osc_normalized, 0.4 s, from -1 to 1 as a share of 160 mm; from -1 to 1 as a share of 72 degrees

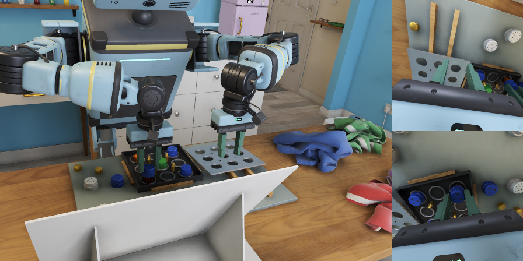R 482 -81 64, -1 -1 -100, 1 -100 1, 31. L 544 130 109, 1 1 -100, 1 -100 -1, 40. Base. Camera 1213 -309 557, -80 40 -44, 41 91 8

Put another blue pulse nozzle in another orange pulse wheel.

[0.003, 0.000, -0.044, 0.000, 0.000, 0.000, 0.64, 0.000, 0.000, 0.000, 0.000, 0.000, 0.000, 0.27, 0.000, 0.000, 0.000]
